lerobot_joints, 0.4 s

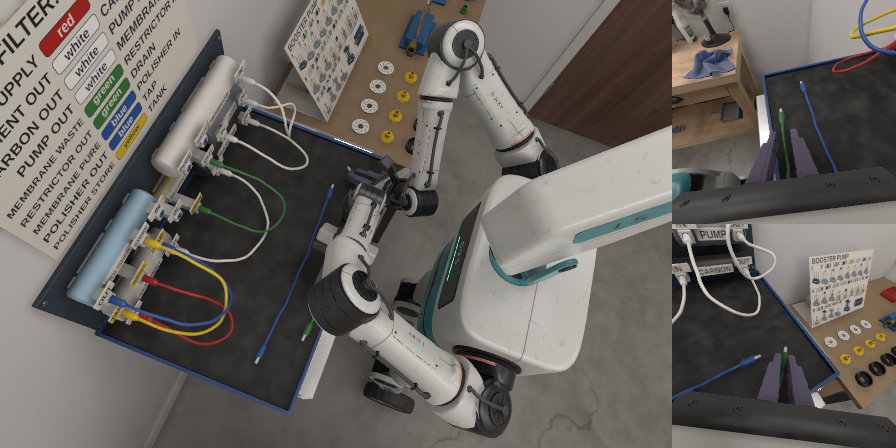R joints 126 17 -126 140 73 -88 -27, 395 -197 48, 58 -40 -71, -57 -82 0, 12. L joints 119 -5 -122 102 114 -99 -5, 360 128 47, 6 70 -71, 100 -9 0, 24. Torso joints 392. Base. Camera 343 349 1030, 5 -38 -92, -93 -36 10
{"right_j1.pos": 126.2, "right_j2.pos": 17.2, "right_j3.pos": -126.4, "right_j4.pos": 139.9, "right_j5.pos": 73.0, "right_j6.pos": -88.1, "right_j7.pos": -27.0, "right_grip.pos": 9, "left_j1.pos": 119.4, "left_j2.pos": -5.3, "left_j3.pos": -121.7, "left_j4.pos": 101.5, "left_j5.pos": 113.7, "left_j6.pos": -99.0, "left_j7.pos": -5.1, "left_grip.pos": 19, "t1.pos": 392.2, "forward.pos": 0.0, "left.pos": 0.0, "turn_left.pos": 0.0}

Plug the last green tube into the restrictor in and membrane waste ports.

{"right_j1.pos": 126.3, "right_j2.pos": 17.3, "right_j3.pos": -126.4, "right_j4.pos": 139.9, "right_j5.pos": 73.0, "right_j6.pos": -88.1, "right_j7.pos": -27.1, "right_grip.pos": 0, "left_j1.pos": 121.3, "left_j2.pos": 2.6, "left_j3.pos": -126.5, "left_j4.pos": 111.5, "left_j5.pos": 108.6, "left_j6.pos": -94.5, "left_j7.pos": -5.4, "left_grip.pos": 16, "t1.pos": 391.9, "forward.pos": 0.1, "left.pos": 0.0, "turn_left.pos": 0.0}
